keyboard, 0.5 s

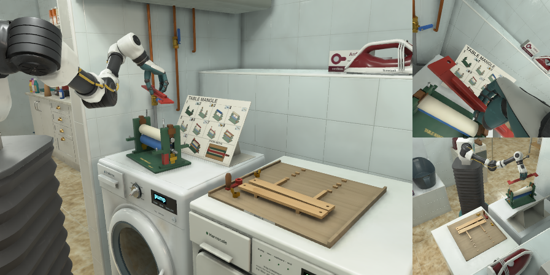R -222 137 1314, 1 100 0, 81 -1 59, 21, tips 15 28 124, 19 65 125, 3 64 126, -13 60 121, -27 61 110. Base. Camera 1306, -1 26 97, 100 2 0

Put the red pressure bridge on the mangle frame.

> d5 f1 s1 x15 ring 1 2 1 B 1 7 1.3
